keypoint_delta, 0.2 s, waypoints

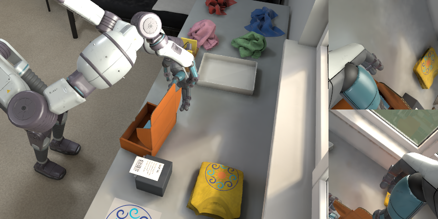R 55 777 832, -2 100 0, 96 2 -27, 51, tips 21 22 153, 30 94 154, 5 94 154. L 61 973 916, -24 14 -96, -51 -86 0, 112, tips 22 8 153, 30 -124 155, 6 -124 154. Base. Camera 1830, 0 75 66, 100 0 0

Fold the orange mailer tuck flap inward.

R531521492498501501507499499t500500500 L492505471502495498502505502t500500500i500500500m500500500 B500500500
